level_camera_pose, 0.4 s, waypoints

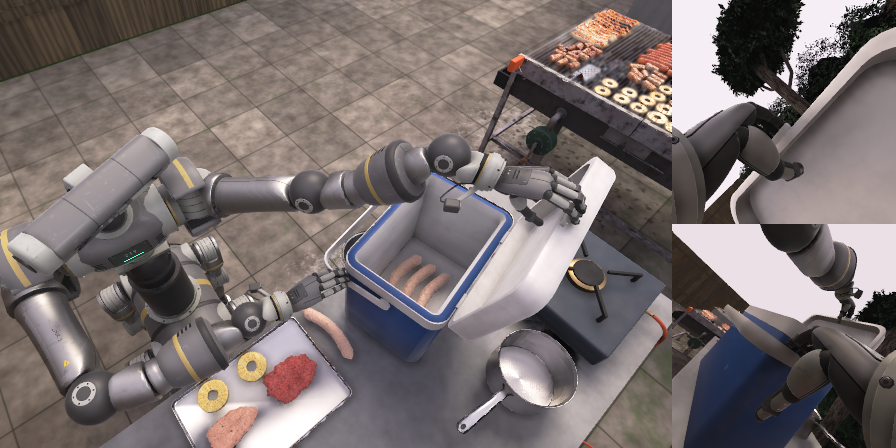R 7 841 427, 67 66 35, 58 -75 31, 81, tips 13 -11 103, 18 89 104, 4 89 105, -11 90 102, -24 88 86. L 373 518 389, 71 64 -29, -51 76 41, 48, tips 12 -11 105, 18 -72 105, 3 -72 104, -11 -72 102, -23 -69 91. Camera 1047, 2 81 58, 100 -3 0
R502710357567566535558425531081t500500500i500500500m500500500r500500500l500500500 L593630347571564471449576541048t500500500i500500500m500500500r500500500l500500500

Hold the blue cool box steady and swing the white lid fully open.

R500711356566567534559426531081m500498501r502480503 L588627350571564471448575541052t500504500i500500501m500503500r500499501l500495501
